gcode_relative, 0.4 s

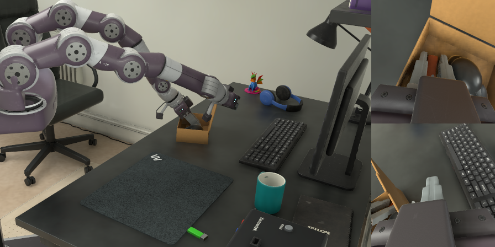R 768 -50 153, 67 50 -54, 60 -80 0, 0. L 673 90 26, 65 -8 -75, -13 -99 -1, 23. Camera 167 -1337 718, 28 86 -42, 96 -28 5

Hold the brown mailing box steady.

T2 G91 G1 X0.1 Y0.3 Z31.3 A-0.3 B-0.3 C-1.4 S22.9
